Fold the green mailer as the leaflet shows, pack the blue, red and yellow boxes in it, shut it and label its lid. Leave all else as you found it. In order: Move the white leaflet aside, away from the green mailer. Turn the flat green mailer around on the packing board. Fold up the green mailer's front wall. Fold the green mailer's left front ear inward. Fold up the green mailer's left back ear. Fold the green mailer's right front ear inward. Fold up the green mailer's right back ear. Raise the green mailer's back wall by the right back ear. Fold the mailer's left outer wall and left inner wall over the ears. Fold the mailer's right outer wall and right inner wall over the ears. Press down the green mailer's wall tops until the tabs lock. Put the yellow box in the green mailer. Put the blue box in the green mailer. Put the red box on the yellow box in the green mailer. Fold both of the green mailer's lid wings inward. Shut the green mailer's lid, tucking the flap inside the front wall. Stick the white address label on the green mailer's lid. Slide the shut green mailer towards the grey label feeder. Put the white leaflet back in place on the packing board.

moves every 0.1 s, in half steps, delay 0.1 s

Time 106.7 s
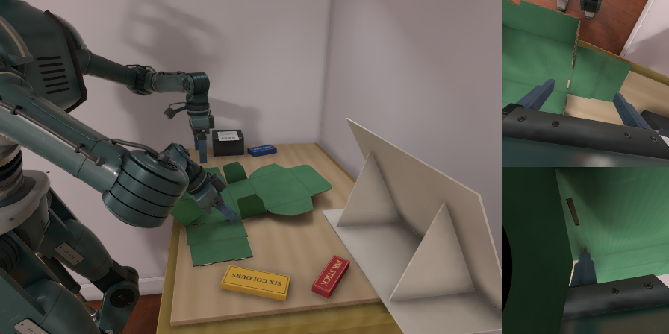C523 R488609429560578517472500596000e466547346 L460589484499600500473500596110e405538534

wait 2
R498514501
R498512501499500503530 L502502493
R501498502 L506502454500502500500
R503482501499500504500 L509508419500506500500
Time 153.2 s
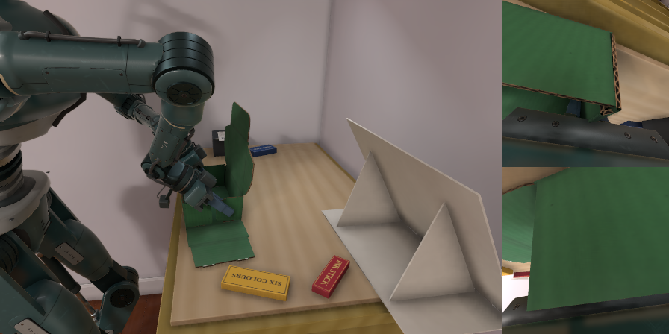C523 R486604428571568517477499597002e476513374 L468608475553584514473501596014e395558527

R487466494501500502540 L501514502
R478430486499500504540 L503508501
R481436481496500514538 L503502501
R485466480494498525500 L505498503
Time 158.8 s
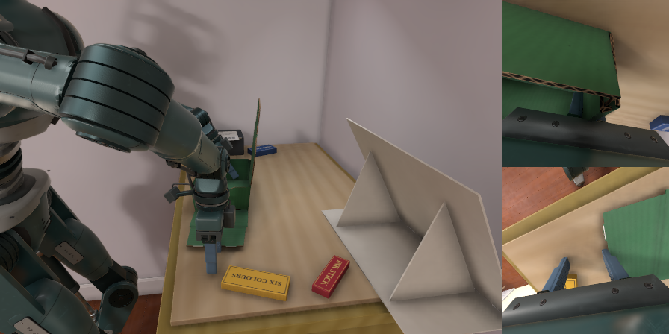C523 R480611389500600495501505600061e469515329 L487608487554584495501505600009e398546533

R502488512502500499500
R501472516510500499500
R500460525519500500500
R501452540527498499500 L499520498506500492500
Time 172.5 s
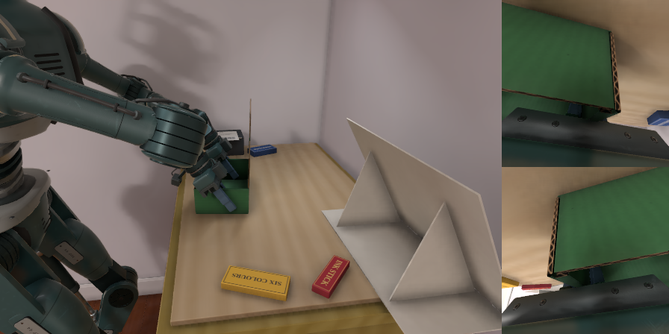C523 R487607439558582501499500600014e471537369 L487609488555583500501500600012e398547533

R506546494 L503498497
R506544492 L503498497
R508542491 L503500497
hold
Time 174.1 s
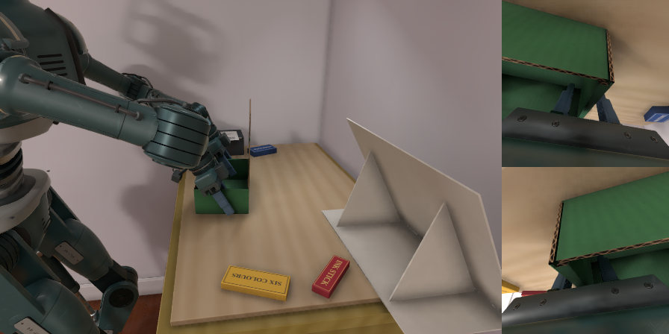C523 R486606439548588500499500600040e472535367 L485603489551586500500500600040e398545534

R480420498500500525500 L479436505501498527500e526456508
R487428487500500525500 L485436513500498525500
R501460451499504517500 L501454548499492515500
R514496417499508509500 L517480587499486503500
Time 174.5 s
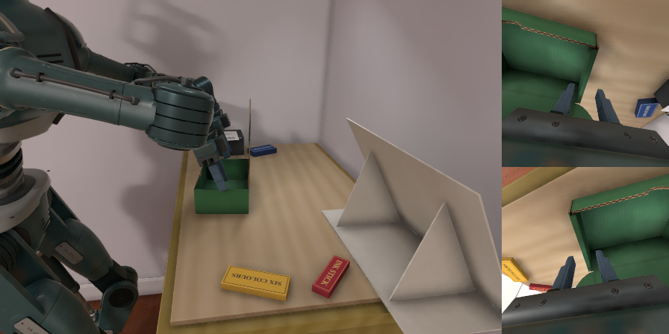C523 R481589437531595500499500600040e475526362 L480589490532595501499500600040e403536536

R524512401500510506500 L526492603499482498500
R526516401501510504500 L531496604501480497500
R526516401499512504500 L536494602501476496500
R530516401500512506500 L541496602501474496500
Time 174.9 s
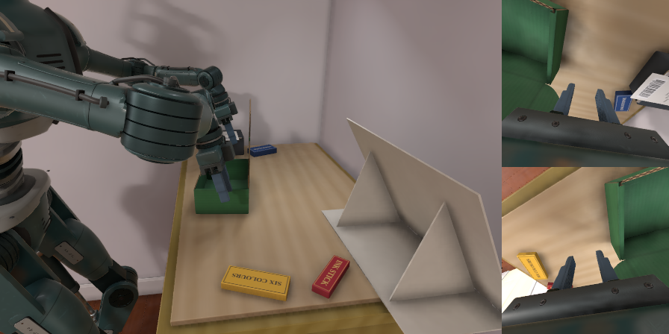C523 R487590415526597498507500600040e472524338 L486585514531595505484500599040e400532539

R533514403500512506500 L549498597501470496500
R533514404500512506500 L555502594503468495500
R536516406501512504500 L561506589503466495500
R537516408501512504500 L563508587503466495500e560494465
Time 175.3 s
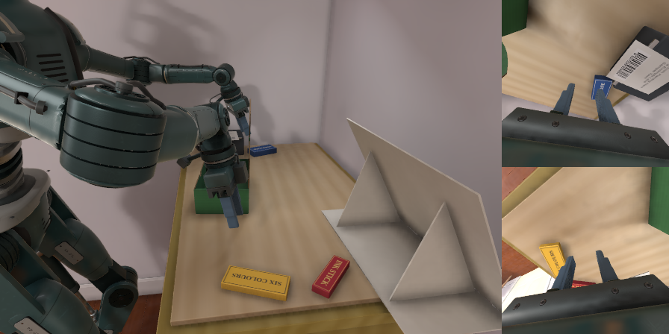C523 R493592396521598497515500599040e466523325 L496585533532594512464500593040e404532537

R536512412502512506500 L559510581504468494500e565488461
R537510420502512506500 L553512577504470494500
R525508443499508504500 L537508555503478497500
R511504477 L518504521
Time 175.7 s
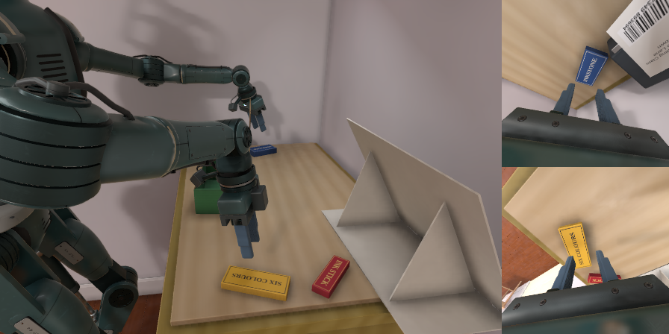C523 R501595376517598496524500597040e458521313 L509587551531593521443501582040e418530528

hold
hold
hold
hold
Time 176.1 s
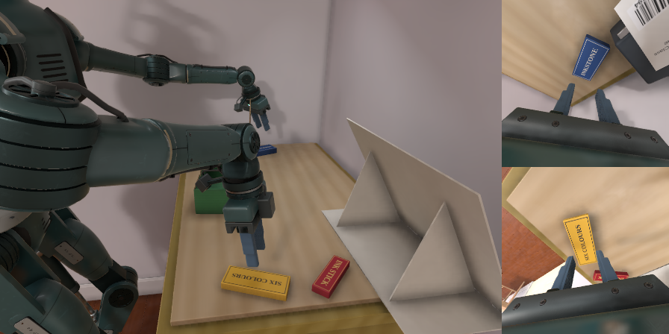C523 R502595373516599495525500597040e457521312 L511588554530593523439500580040e421529525

hold
R497500499 L498500501
L496500501
R497498499
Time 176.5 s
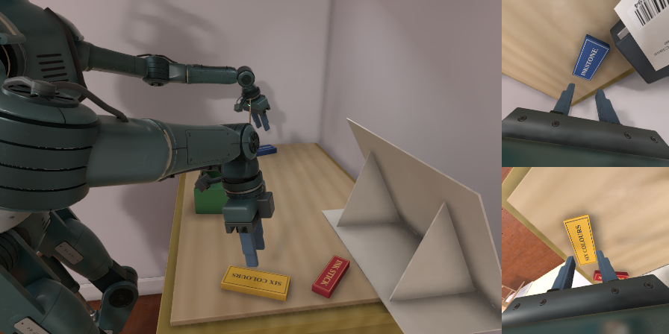C523 R502595373516599495525500597040e457521312 L511588554530592523439500580040e421529525

hold
R500500500 L499500498
hold
R500502500500502500534 L500504500500500500539
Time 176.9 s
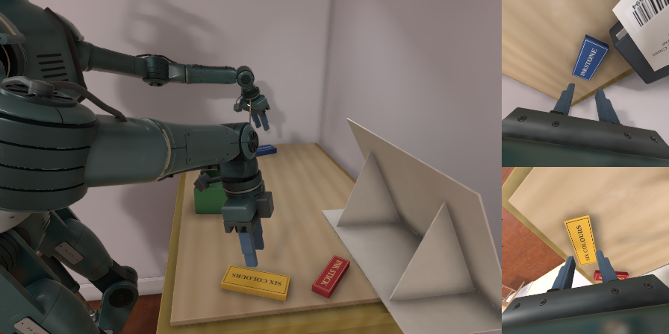C523 R502595373516599495525501597040e457521311 L510588554530593523439500580040e421529526

R499510498 L501534497
R501522497500500500500 L504570494
R503530497500498500500 L503582495
R503530497 L501570497
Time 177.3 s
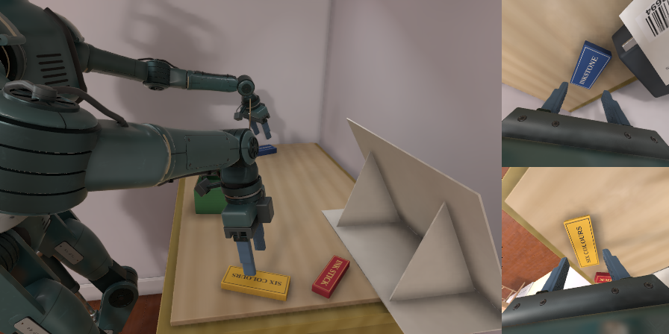C523 R502598372516599495525501597067e457522312 L511598553530593523439500580067e422532523

R501530497 L501556502
R501532497 L500544500
R501538497 L502526499
R499540498
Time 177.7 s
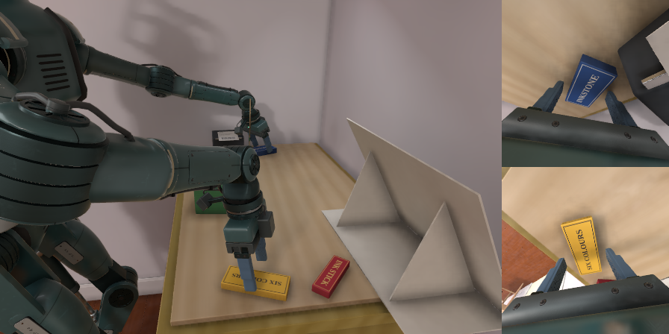C523 R503605372516599495525500597074e457524313 L511609553530593523439500580079e426536516

R500528500
R500510500
L498500501
hold
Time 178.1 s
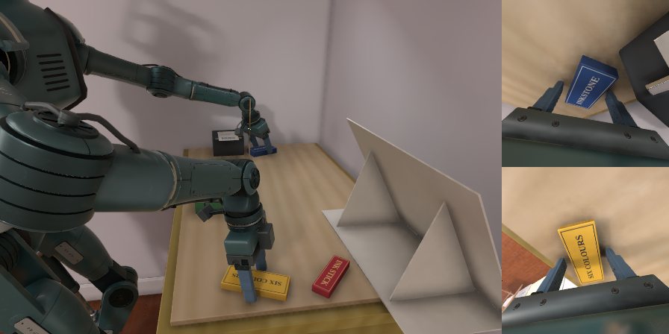C523 R502610372516599495525500597074e458527314 L511610553530593523439500580079e428536514

hold
R500500500500500500497 L500500500500500500497
L500500500500500500496
R500500500500500500497 L500500500500500500497
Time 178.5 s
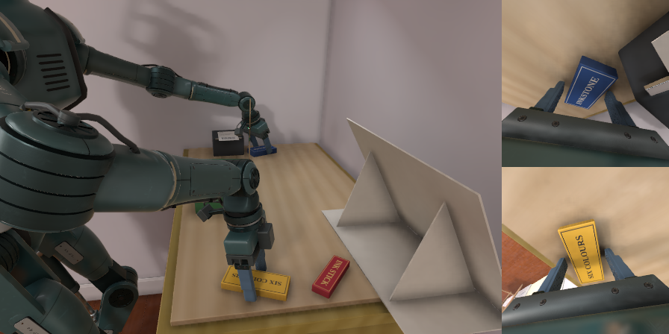C523 R502610372516599495525500597071e458527314 L511610553530593523439500580075e427537515

hold
R500500500500500500497 L500500500500500500497
hold
R500500500500500500497 L500500500500500500497
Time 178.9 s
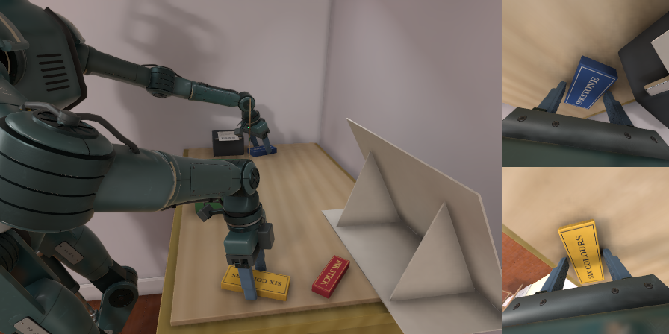C523 R502610372516599495525500597065e458527314 L511610553530593523439500580070e427537515

hold
R500500500500500500497 L500500500500500500497
hold
R500500500500500500497 L500500500500500500497
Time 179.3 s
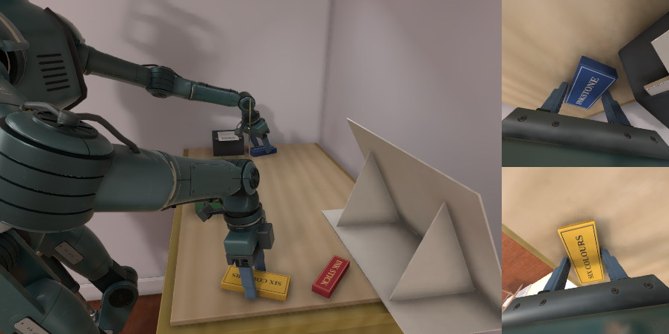C523 R502610372516599495525500597059e458527314 L511610553530593523439500580064e427537515

hold
R500500500500500500497 L500500500500500500497
hold
R500500500500500500497
